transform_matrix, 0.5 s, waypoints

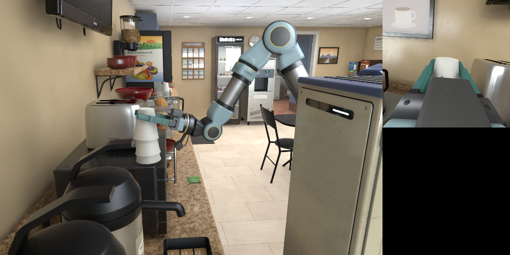R 770 -190 1330, 95 19 26, 20 -98 0, 55. Camera 681 650 1502, -8 -96 -25, -100 9 0
matrix: -0.255 0.198 0.946 0.770 -0.050 -0.980 0.192 -0.190 0.966 0.002 0.260 1.330; gripper: 0.055

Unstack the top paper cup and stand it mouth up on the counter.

matrix: -0.255 0.208 0.944 0.770 -0.050 -0.978 0.202 -0.190 0.966 0.004 0.259 1.332
